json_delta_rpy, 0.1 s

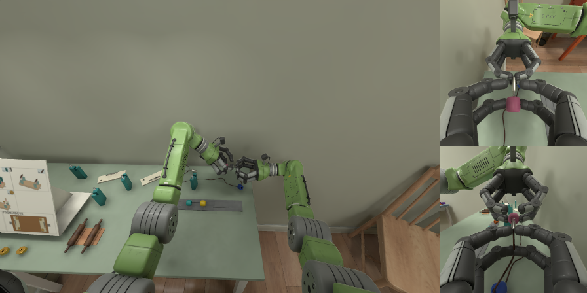R 610 -49 102, -1 100 -4, 100 1 0, 1, tips 18 -8 131, 18 9 131, -18 5 130, -18 -5 130. L 610 -27 127, -1 -72 -69, -100 1 0, 15, tips 18 15 131, 18 -16 130, -18 -17 131, -18 17 131. Base. Camera 119 2 665, 76 2 -66, 3 -100 0

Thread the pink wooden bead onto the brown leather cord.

{"right": {"grip": 0.00}, "left": {"position": {"x": -0.4, "y": -4.0, "z": -0.6}}}
